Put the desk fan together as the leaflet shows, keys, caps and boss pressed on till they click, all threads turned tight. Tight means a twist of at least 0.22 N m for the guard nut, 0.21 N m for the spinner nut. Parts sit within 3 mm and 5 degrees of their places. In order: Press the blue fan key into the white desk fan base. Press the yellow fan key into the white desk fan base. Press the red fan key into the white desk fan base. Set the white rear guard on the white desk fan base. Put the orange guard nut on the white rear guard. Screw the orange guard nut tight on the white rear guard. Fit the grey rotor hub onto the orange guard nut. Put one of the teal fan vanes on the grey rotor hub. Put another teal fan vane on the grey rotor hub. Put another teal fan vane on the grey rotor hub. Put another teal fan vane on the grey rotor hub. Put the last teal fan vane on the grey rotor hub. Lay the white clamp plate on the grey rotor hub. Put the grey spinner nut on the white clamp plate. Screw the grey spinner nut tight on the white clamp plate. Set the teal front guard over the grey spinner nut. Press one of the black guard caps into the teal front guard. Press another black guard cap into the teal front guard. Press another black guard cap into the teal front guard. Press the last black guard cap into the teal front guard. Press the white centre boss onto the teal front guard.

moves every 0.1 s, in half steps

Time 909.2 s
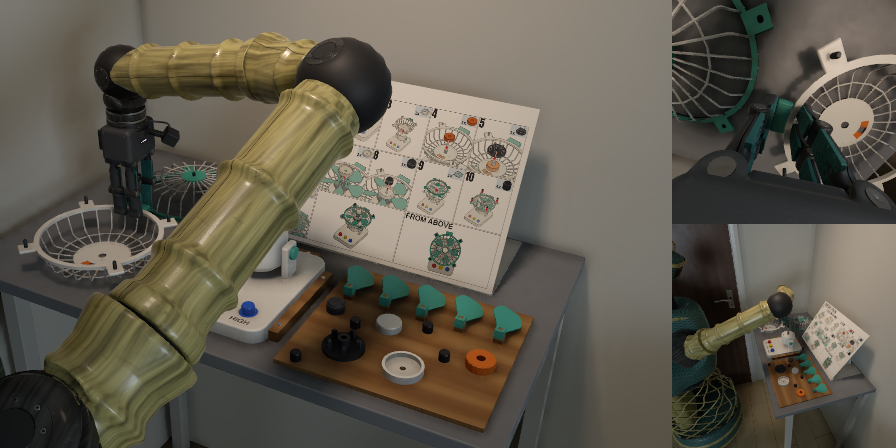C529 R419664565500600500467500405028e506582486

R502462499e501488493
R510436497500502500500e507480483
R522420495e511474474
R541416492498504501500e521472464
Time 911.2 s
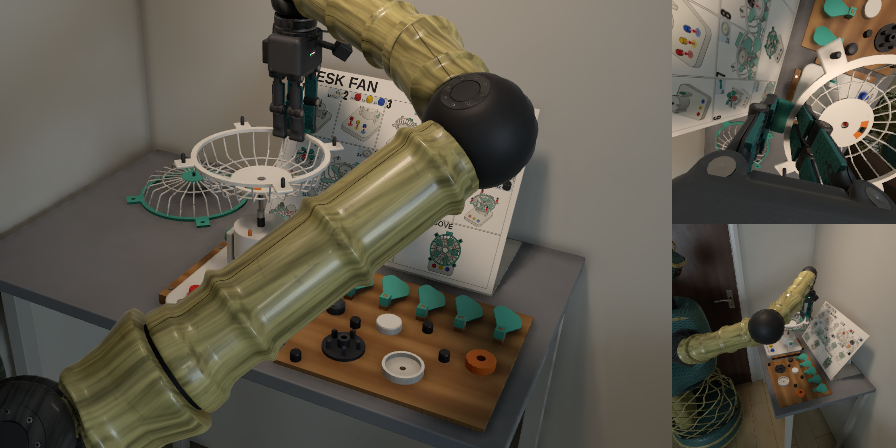C529 R489621551500600501458501409028e539577444

R502502499
hold
R497498499498500501500
hold
R498502501
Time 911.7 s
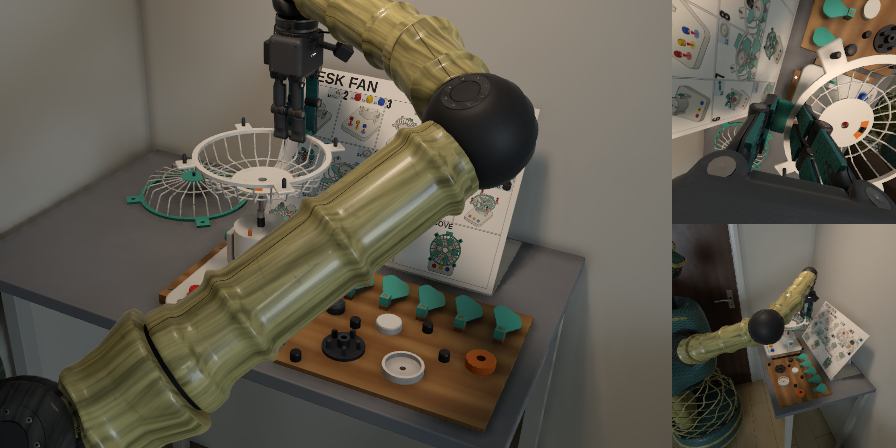C529 R489621551500600500458500409028e539577443

R495510498
R494518497500502500500
R495518498
R497516499
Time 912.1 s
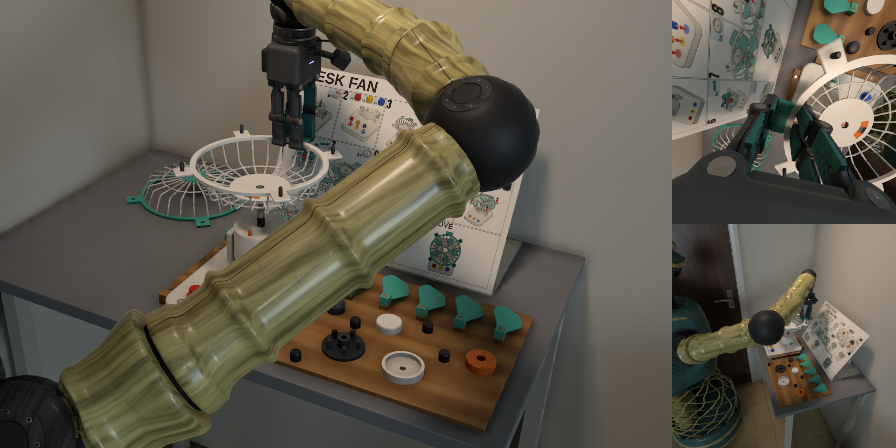C529 R488624551500600500457500410028e540578443

R499520498
R500526500
R500528500e508518502
R499526498
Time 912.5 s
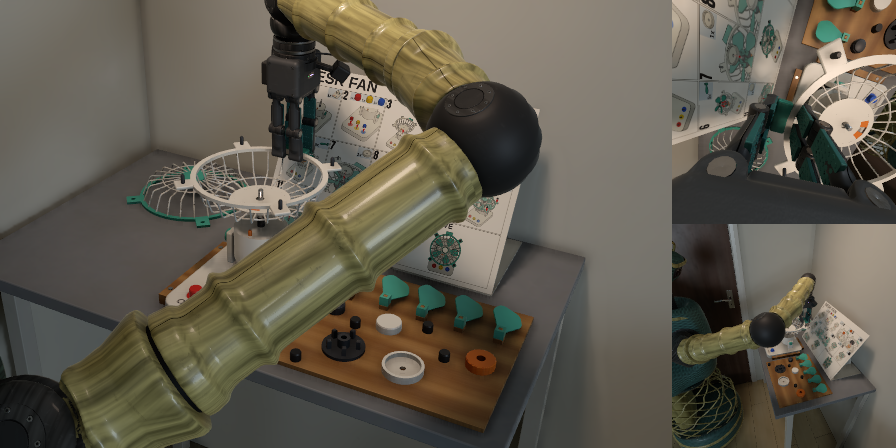C529 R488630551500600500457500410028e541580444

R499516498
hold
hold
hold
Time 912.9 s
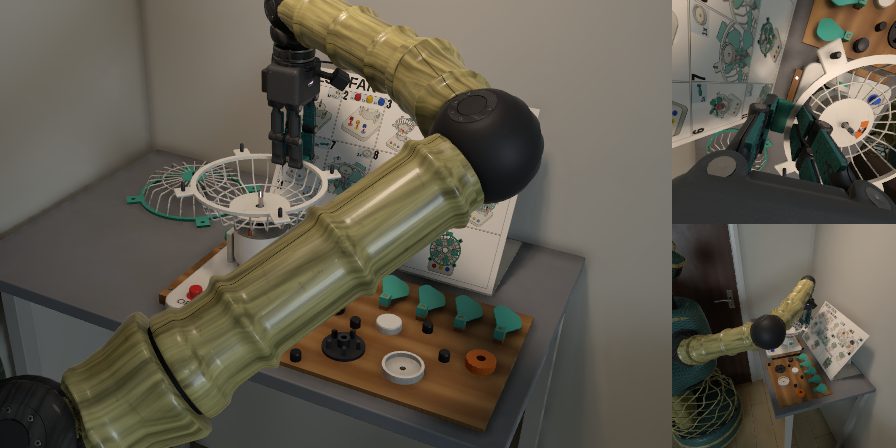C529 R488632551500600500457500410028e542581444

R498502501498498501500
R499506503
R499508503
R500508500
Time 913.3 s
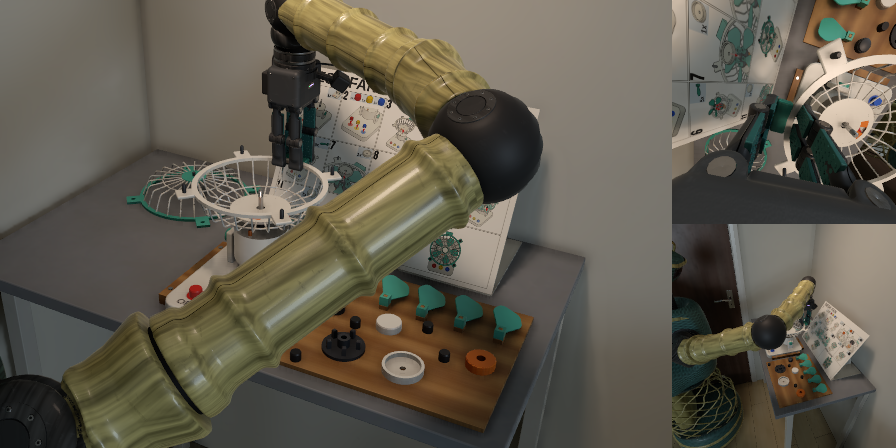C529 R488633551500600500458500409028e541582444

hold
hold
hold
hold
R497508499
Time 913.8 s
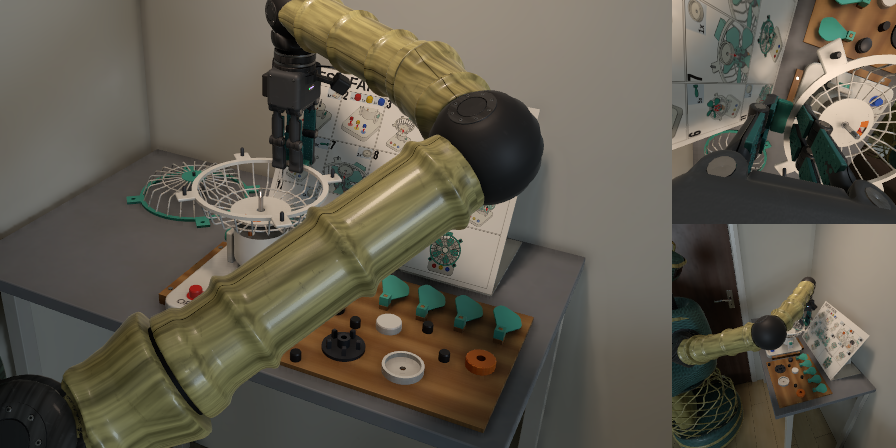C529 R488634551500600500458500409028e542582444

R499516498
R500518500499500498500
R500516500
R497516499500500500500
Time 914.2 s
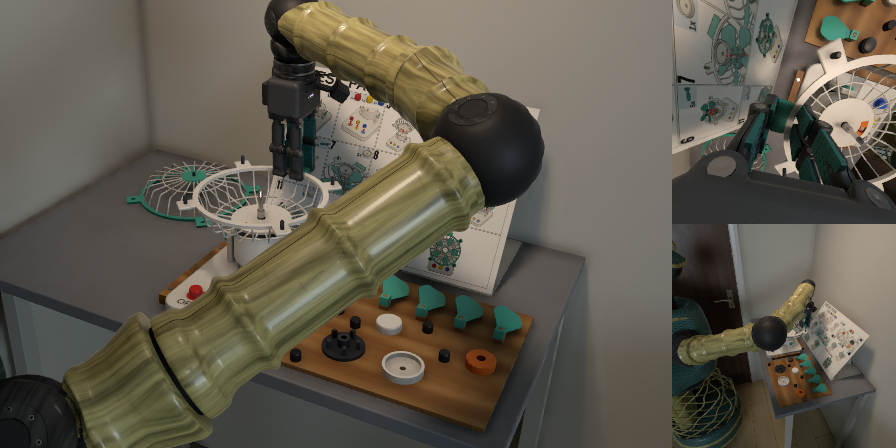C529 R488637551500600500458500409028e542583444

R497514499
R500508500
R498502501
hold
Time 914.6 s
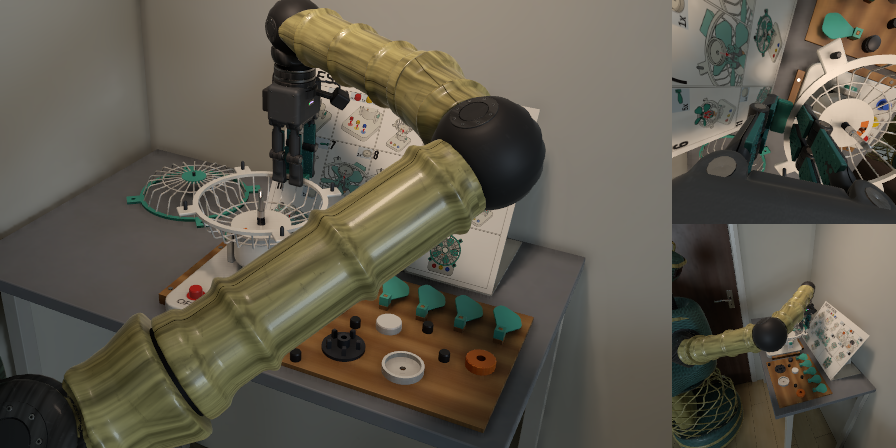C529 R488640551500600500458500409028e542584444

hold
R500500500502500499514
hold
hold
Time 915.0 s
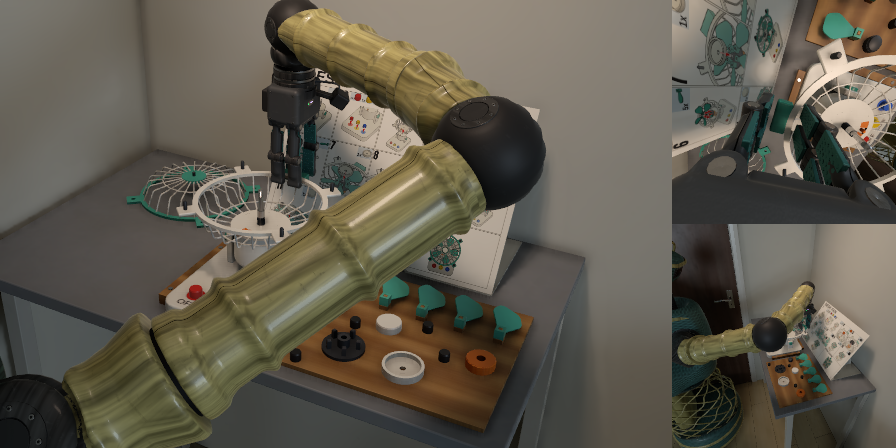C529 R488640551500600500458501409042e542584444

hold
R497496499
R497480499e498498501
R499462498e497492499
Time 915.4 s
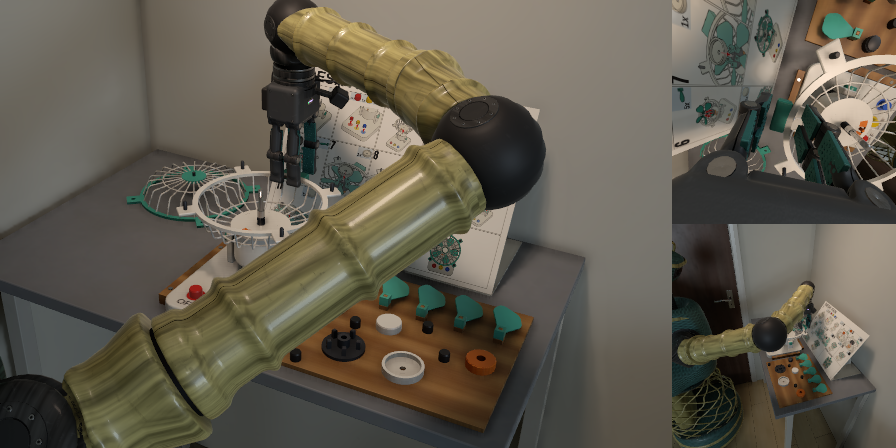C529 R488639551500600500458501409042e542583444

R509450491e499486489
R520450478498498501527e505488475
R541466453498496501500e524504451
R561486431500494500500e540520426
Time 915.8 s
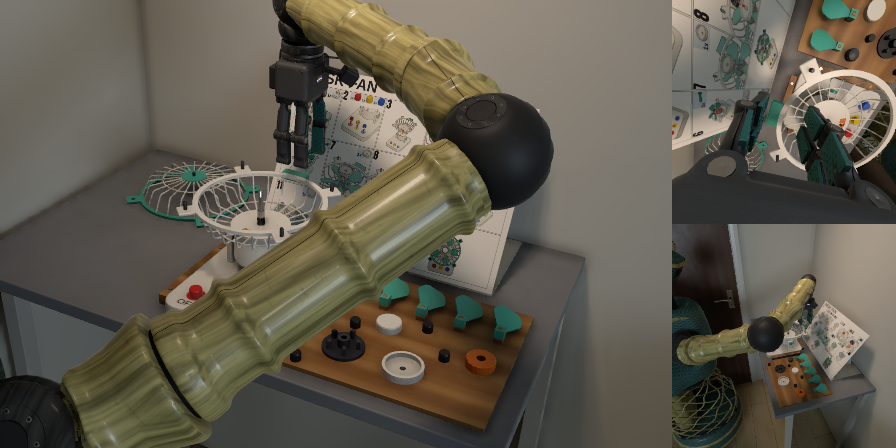C529 R493629546500600500460500409058e545582438

R570496419500494500500e545528415
R569496418500494500500e542532414
R569498420499494498500e541536415
R570500419497496499500e537542417
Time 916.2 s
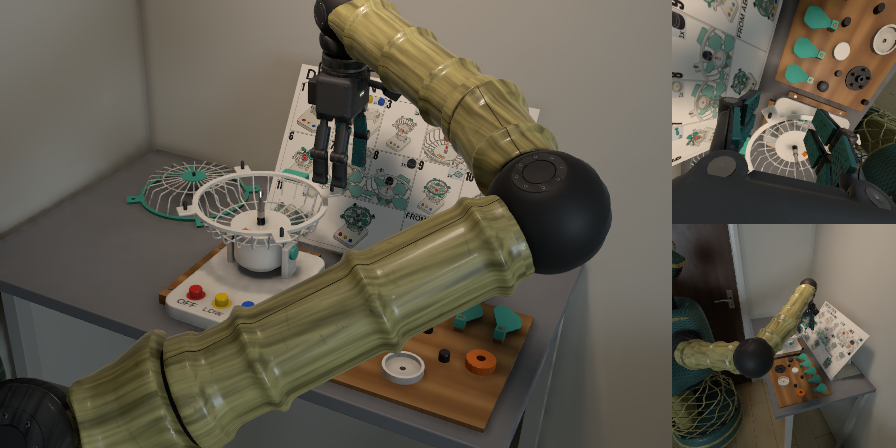C529 R508628529500600501464501407069e555589419

R569512420497496499500
R568524423498494501500
R564536425498494501500
R563544428499494498500
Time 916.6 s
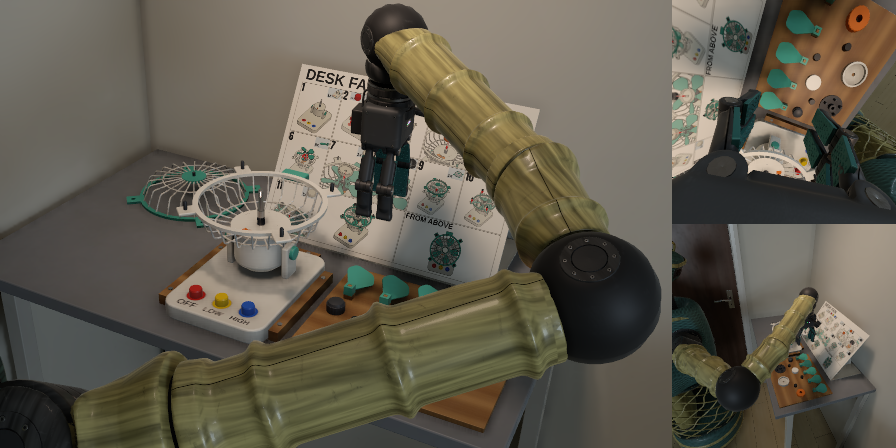C529 R524633512499600501468501405069e562601400

R562550429499494498500
R560550429497494499500
R560550429497494499500
R561550431500494500500
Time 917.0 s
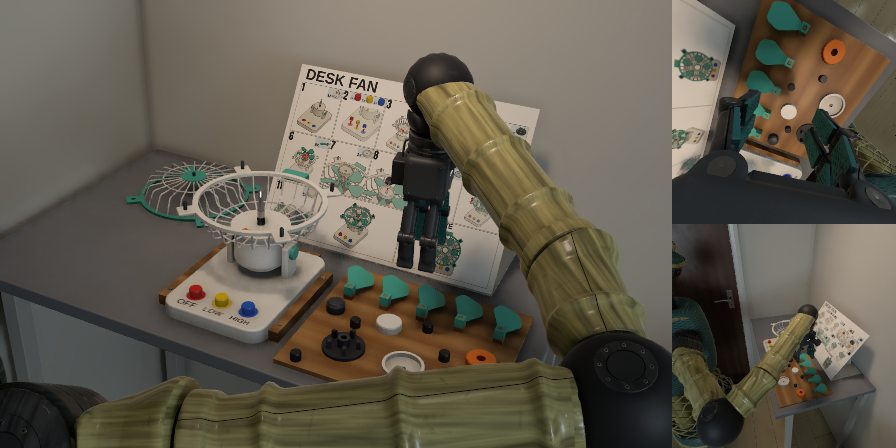C529 R538644497500600500472500404069e566616383

R560550429500494500500
R560550429497494499500
R559550432497494499500
R553548438499496498500
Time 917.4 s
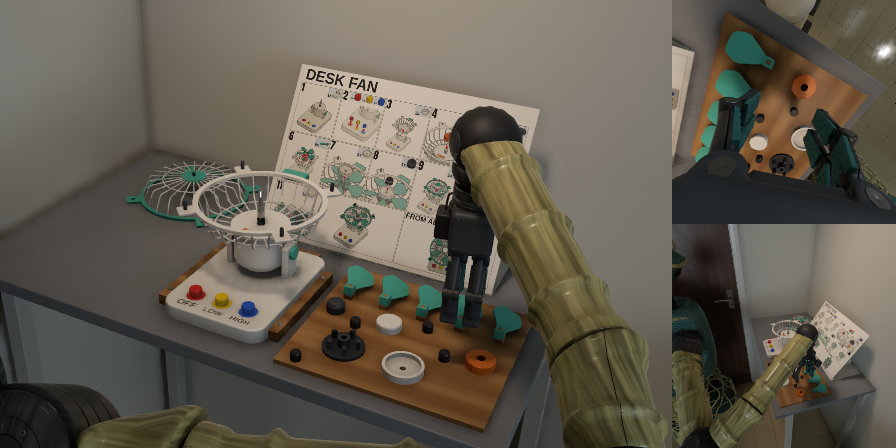C529 R550654483499600500476500403069e566633367

R537544455499498498500
R517538477
R503522494
R497504499499498498500
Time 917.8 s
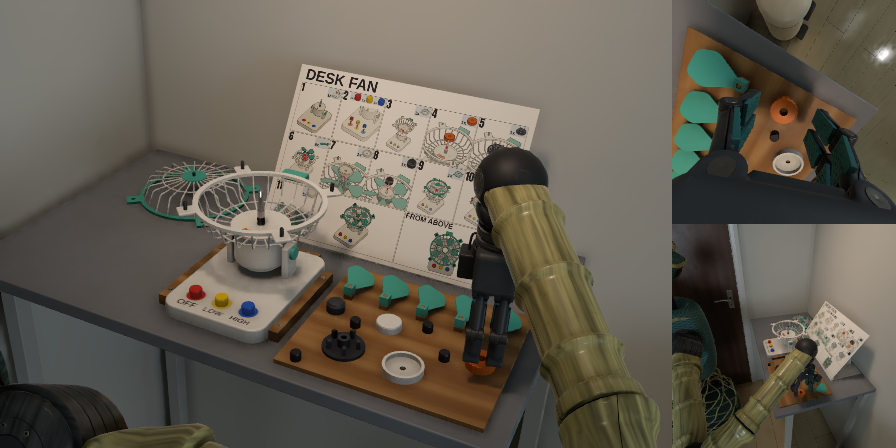C529 R557664475499600500478500403069e565641361

hold
hold
hold
hold
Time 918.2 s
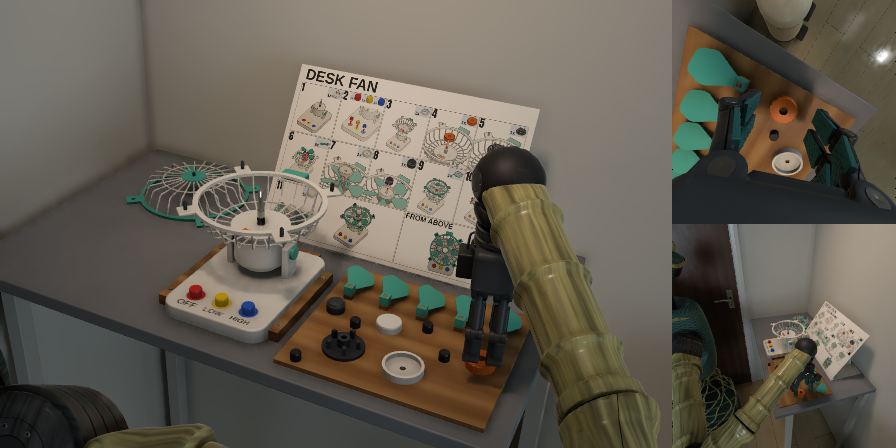C529 R557664475500600500478500402069e565641361

R498500501
hold
hold
R502502499
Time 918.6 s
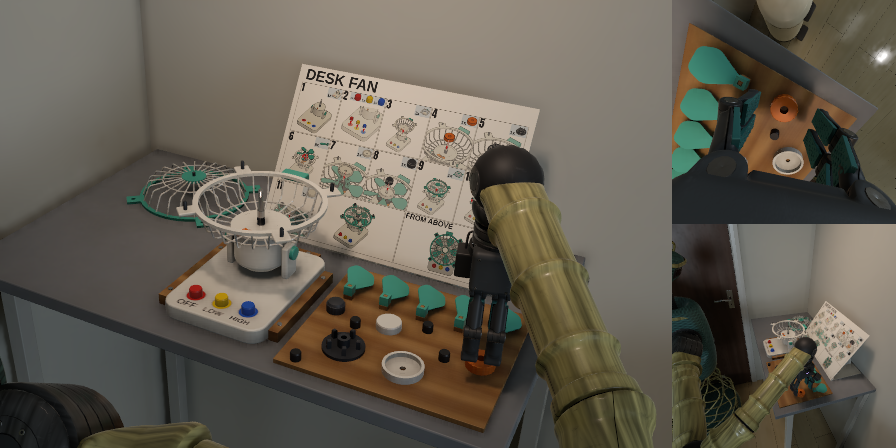C529 R556664475500600500478500402069e565641361

hold
hold
R496512502500500500484
R496524502
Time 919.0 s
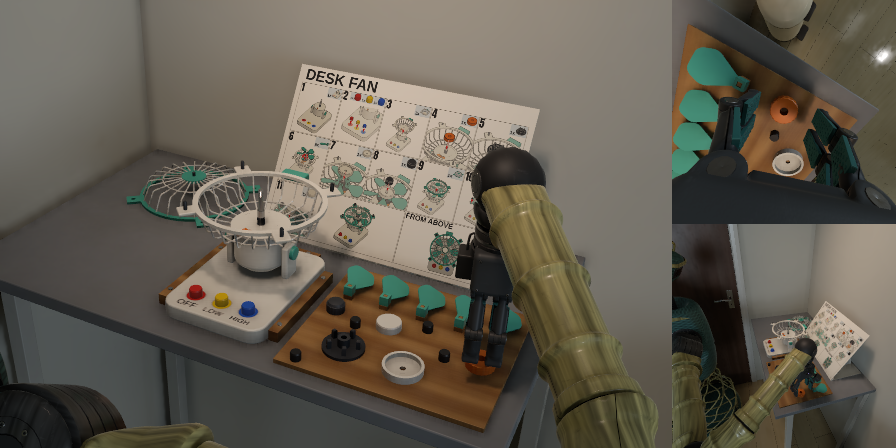C529 R557665475500600500478500402065e565641361

R497528499
R499522498
R500512500
hold
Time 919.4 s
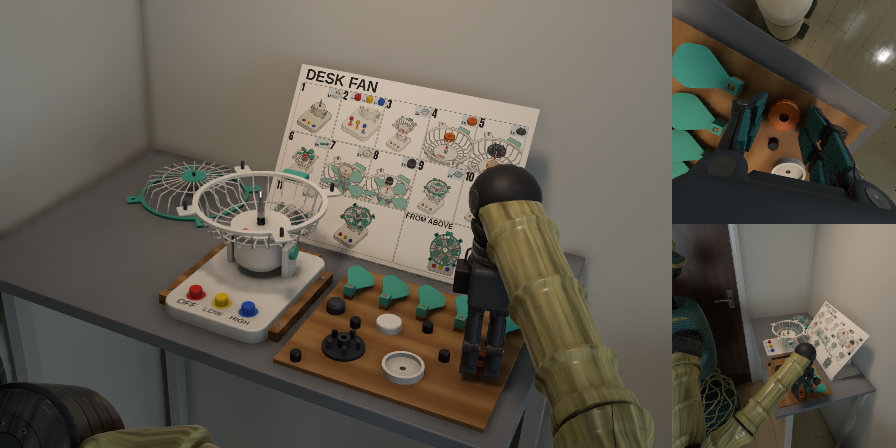C529 R556670475500600500478500402053e564643360

hold
R497498499500500500476
hold
hold
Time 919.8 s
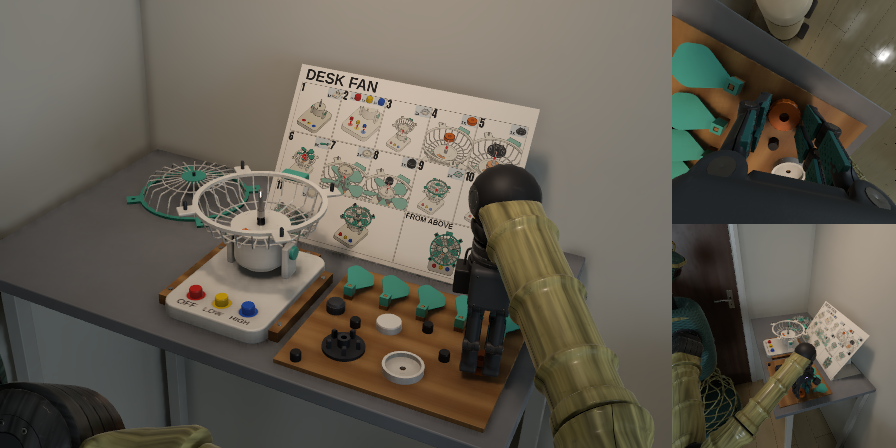C529 R556670475500600500478500402040e564643360

hold
hold
hold
R498480501
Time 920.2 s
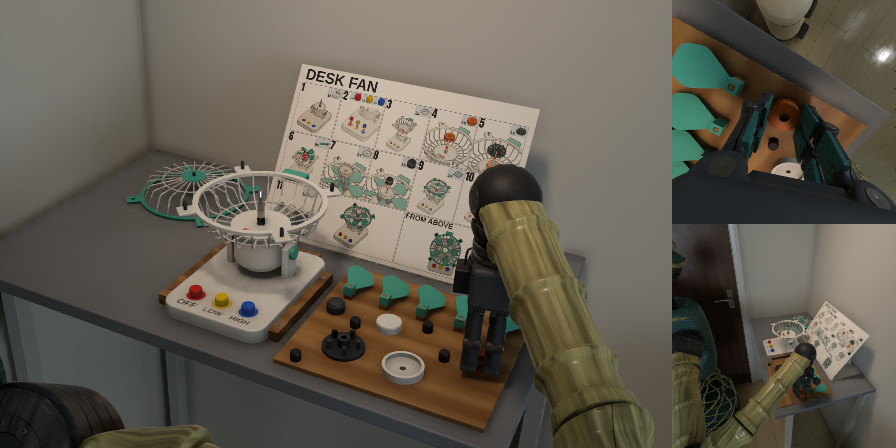C529 R556670475499600500478500402039e564643360

R498460501
R496446502
R491440505500496500500
R468438521500478500500
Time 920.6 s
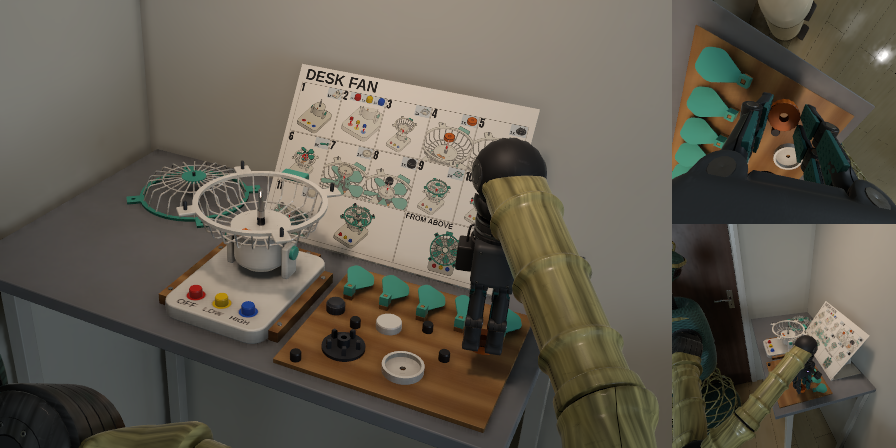C529 R556661476499600501479500402039e565640362

R445440536499462498500
R430444547499452498500
R424446549500448500500
R423446550501446502500e501438561
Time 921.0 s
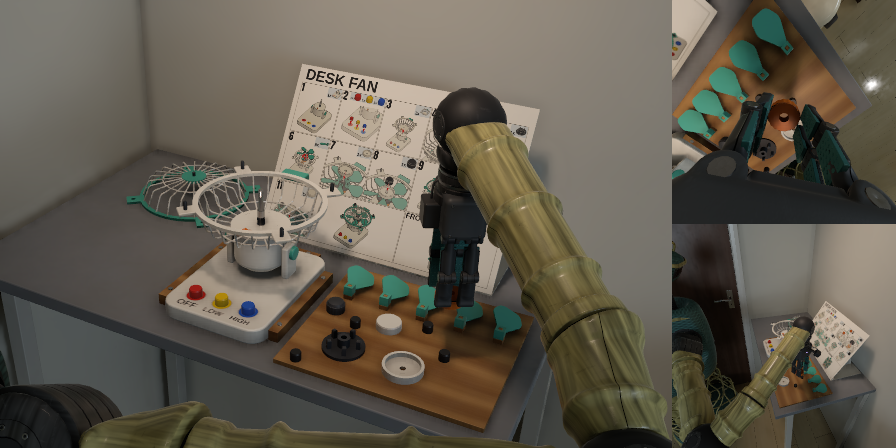C529 R543647485500600500513500401039e566625373

R423446550501446502500e499444562
R425448551499446503500
R429448549499446503500
R427450550501446502500
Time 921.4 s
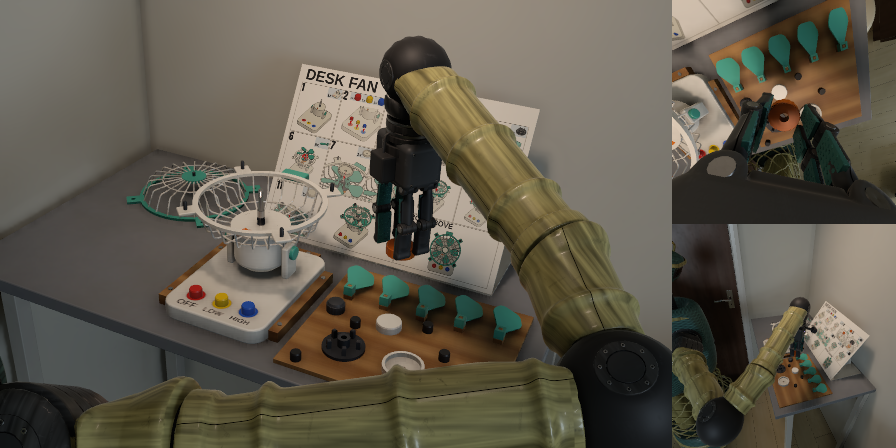C529 R526635495500600499552499414039e565611387

R423450550501446502500
R419456552500444500500
R420466554500444500500
R417480556501444502500e479456575
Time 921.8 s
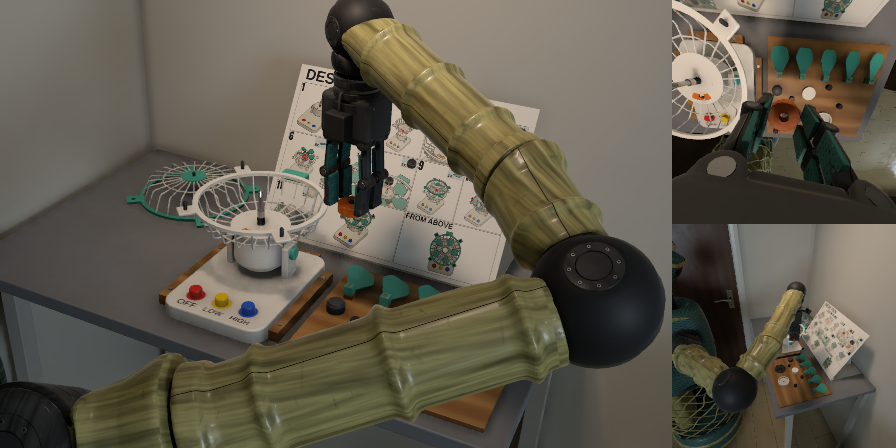C529 R509626506501600499582499443039e560597403

R415488557501446502500e478464578
R415496557501446502500e473466578
R413500558501446502500e470468580
R417500556501448502500e469474578
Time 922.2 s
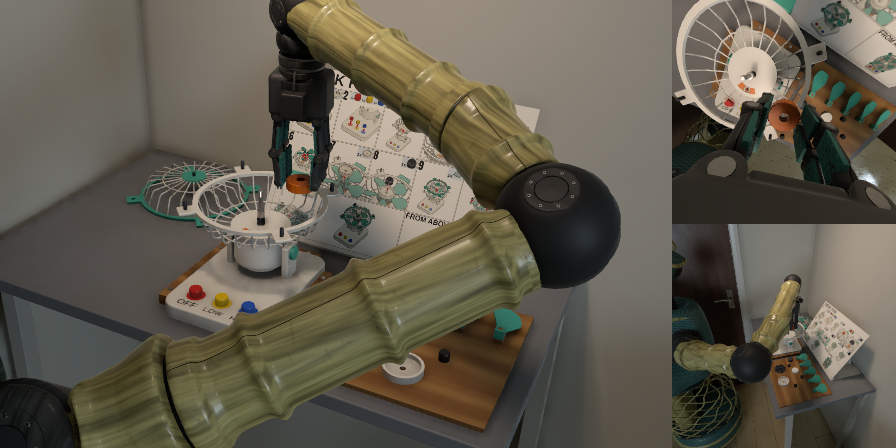C529 R492625517500600499597500477039e554589420

R422502553501452502500e469478573
R443510537503464501500e479490554
R465518523503478501500
R487514509501490502500
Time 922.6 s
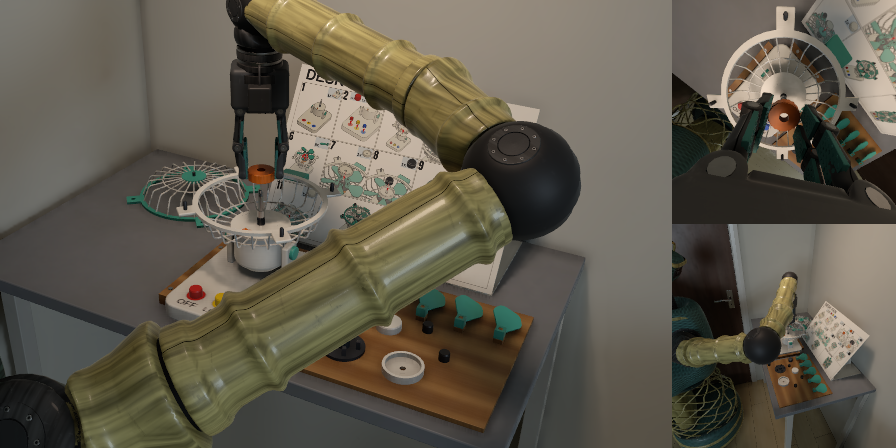C529 R477626526500600500600500508039e549586433

hold
hold
hold
hold
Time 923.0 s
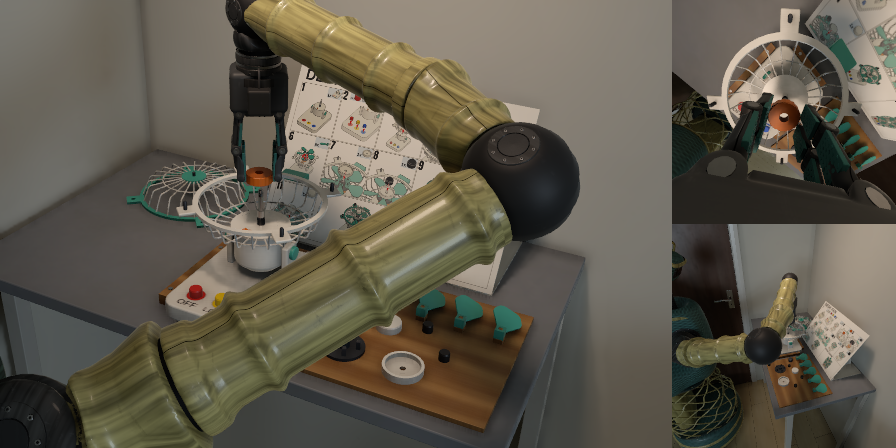C529 R477627527500600500599500511039e549586433

hold
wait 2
R502510499
R504522498
R503522496
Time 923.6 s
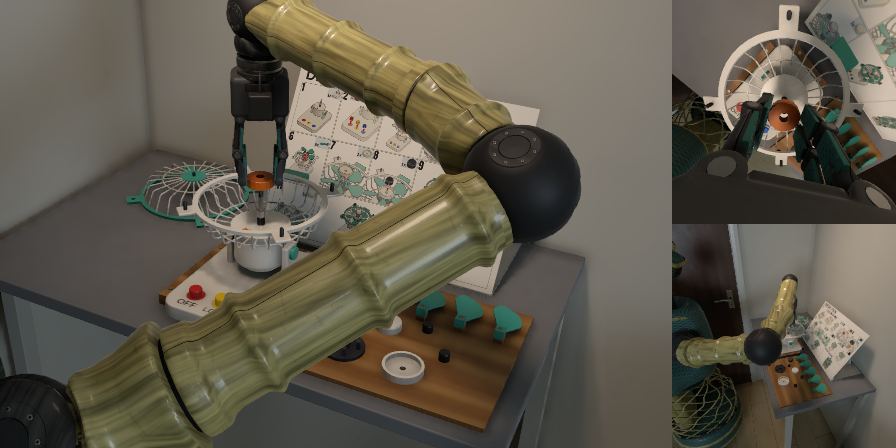C529 R477630527500600500599500511039e549587433

R499518498
R498520501
R498526501
R500530500
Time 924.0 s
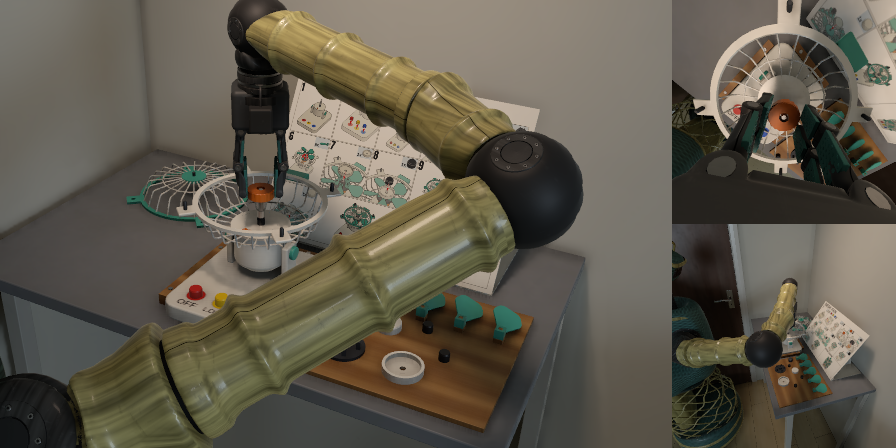C529 R477635527500600499599500510039e550588433

R499528498
R499518498
hold
hold
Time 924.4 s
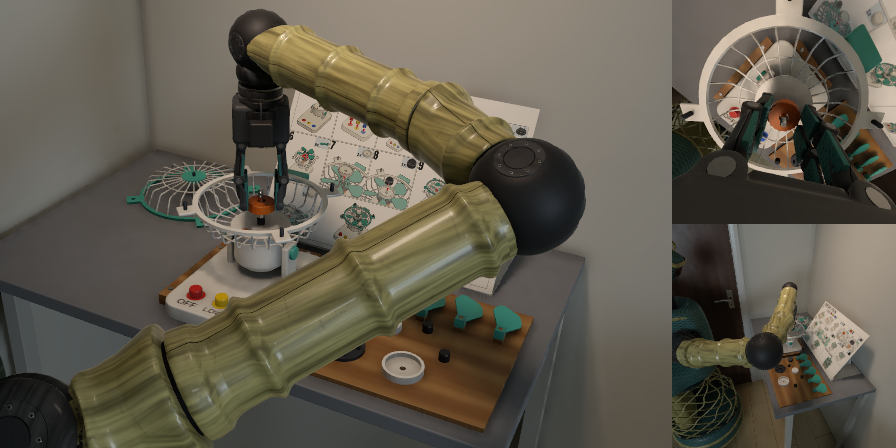C529 R477639527500600499599500510039e551590433

R498498501
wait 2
R498502501
R498504501
R498506501
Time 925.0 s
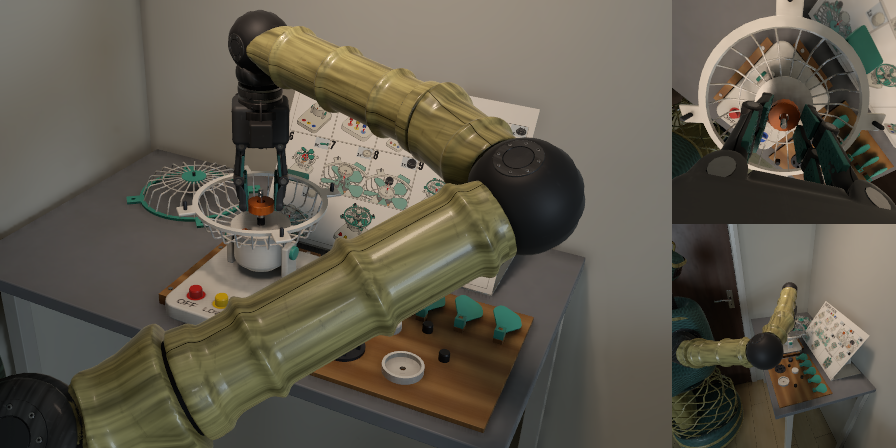C529 R477639527500600499599500510039e551590433

R498504501
hold
hold
R500508500e503510501
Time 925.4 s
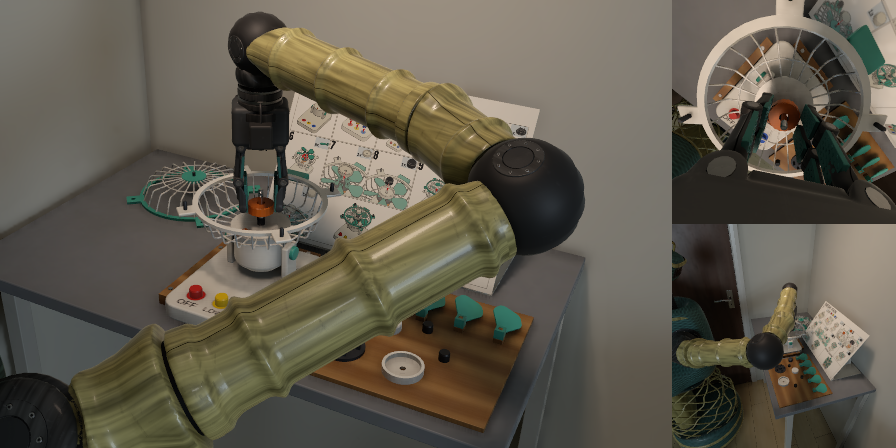C529 R477640527500600500599500510039e551590433

R500518500e504514503
R500520500
R497514499
hold
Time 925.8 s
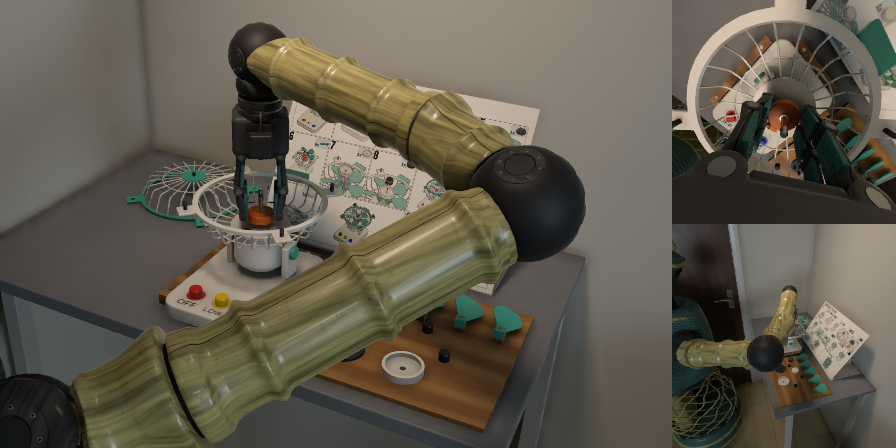C529 R477643527500600500599500510039e551592433

R500502500500508500500
R500500500500544500500
R500500500500584500500e495484496
R500500500500602500500
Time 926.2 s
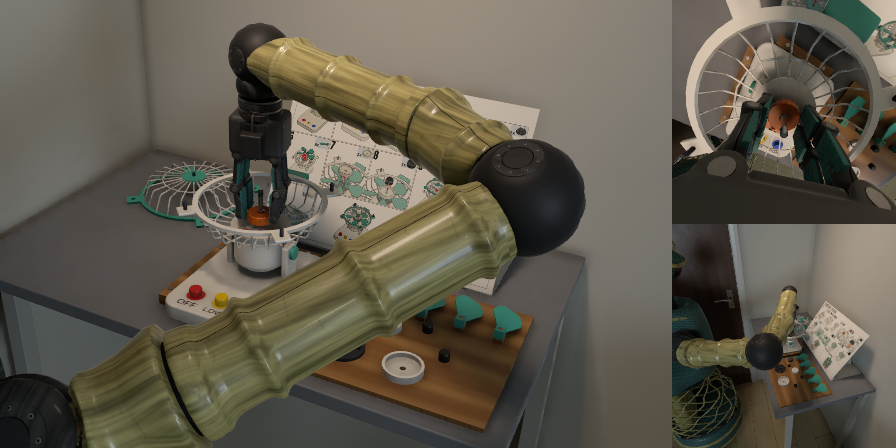C529 R477644527499600500595500468039e551590433

R500500500500604500500e492476493
R500500500500604500500
R500500500500606500500e488476495
R500500500499606498500
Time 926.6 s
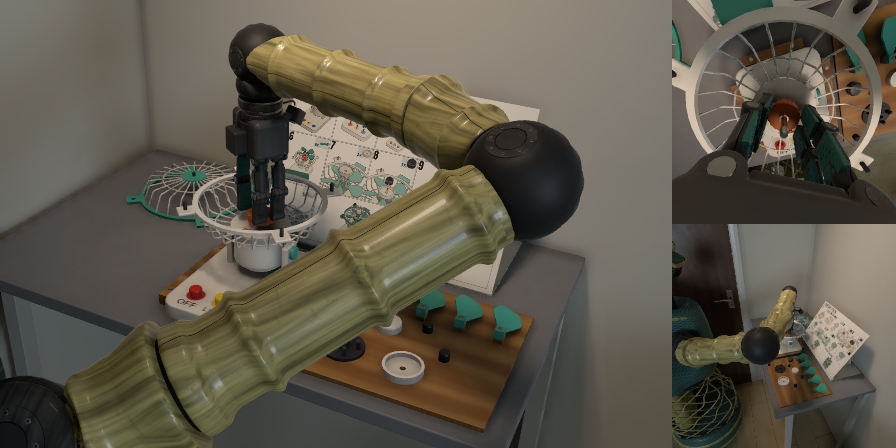C529 R477644527499600500544500410039e549585431

R500500500499604498500e488474495
R500500500499604498500
R500500500499606498500e486470494
R500500500499606498500
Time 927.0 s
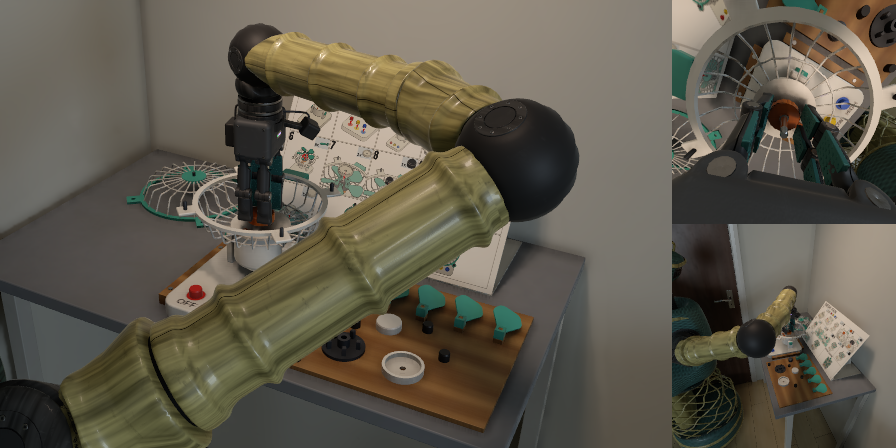C529 R477644527499600500476500403039e546579429

R500500500499604498500e485468492
R500500500499604498500
R502500499500606500500e480466492
R502500499500606500500
